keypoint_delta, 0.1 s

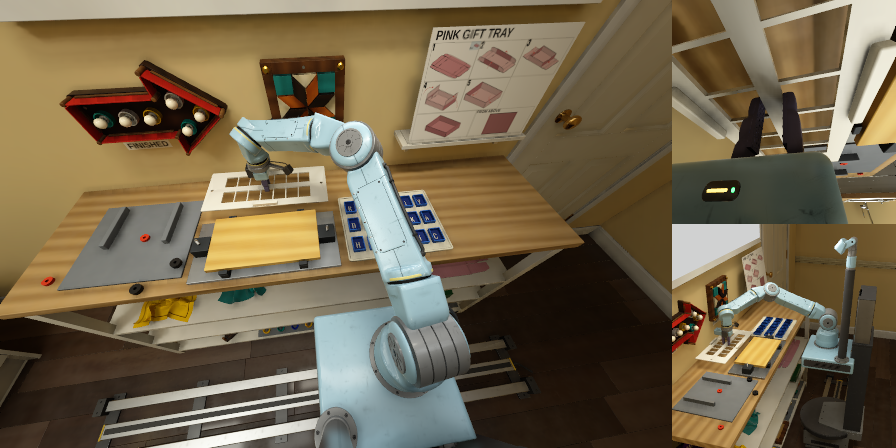R -240 549 567, 0 100 0, 11 0 -99, 22. Base. Camera 613, 0 80 60, 100 0 0

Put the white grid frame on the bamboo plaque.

R505471461503499478499499522 B500500500
